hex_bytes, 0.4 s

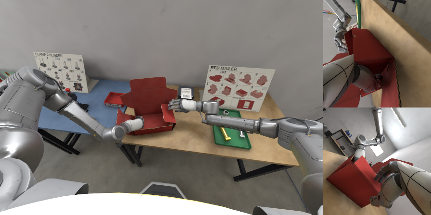R 77 580 467, -65 68 33, -75 -66 -10, 49, tips 13 18 134, 24 83 135, 7 84 135, -11 84 131. L -168 647 420, -23 61 75, -97 -8 -23, 0, tips 17 -41 134, 26 -54 134, 6 -54 134, -11 -53 131. Base. Head 6 50. Camera 671, 0 77 64, 100 0 0

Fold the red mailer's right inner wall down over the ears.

8AA8D296A9B574D72286C800800800800800800800800800800800800800800800800800800FFF800800800800800800800800800800800800800800800800800
